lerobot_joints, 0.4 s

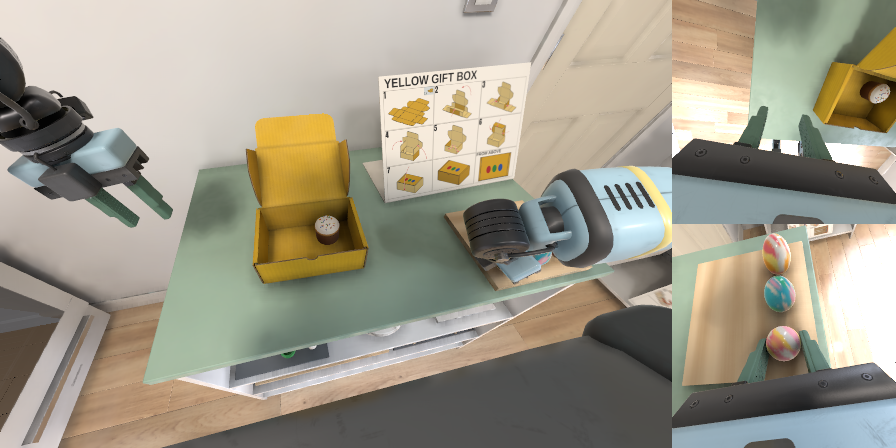R joints 136 63 -129 134 -120 105 -24, 378 -420 33, 7 -65 -76, -100 -10 -1, 43. L joints 131 49 -85 103 -76 94 -125, 507 223 186, 1 -14 -99, -2 -99 14, 44. Torso joints 356. Base. Head -12 50. Camera 207 -16 452, 63 -13 -77, -21 -98 0
{"right_j1.pos": 136.1, "right_j2.pos": 63.4, "right_j3.pos": -128.6, "right_j4.pos": 133.6, "right_j5.pos": -119.7, "right_j6.pos": 104.8, "right_j7.pos": -24.0, "right_grip.pos": 39, "left_j1.pos": 130.7, "left_j2.pos": 49.0, "left_j3.pos": -85.1, "left_j4.pos": 103.2, "left_j5.pos": -76.4, "left_j6.pos": 93.6, "left_j7.pos": -125.0, "left_grip.pos": 40, "t1.pos": 355.7, "forward.pos": 0.0, "left.pos": 0.0, "turn_left.pos": 0.0, "pan.pos": -12.0, "tilt.pos": 50.0}

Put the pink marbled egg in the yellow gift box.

{"right_j1.pos": 139.1, "right_j2.pos": 64.3, "right_j3.pos": -126.4, "right_j4.pos": 134.8, "right_j5.pos": -116.5, "right_j6.pos": 107.5, "right_j7.pos": -25.7, "right_grip.pos": 37, "left_j1.pos": 130.7, "left_j2.pos": 49.1, "left_j3.pos": -85.1, "left_j4.pos": 103.4, "left_j5.pos": -76.4, "left_j6.pos": 93.6, "left_j7.pos": -125.0, "left_grip.pos": 40, "t1.pos": 355.7, "forward.pos": 0.0, "left.pos": 0.0, "turn_left.pos": 0.0, "pan.pos": -12.2, "tilt.pos": 49.9}
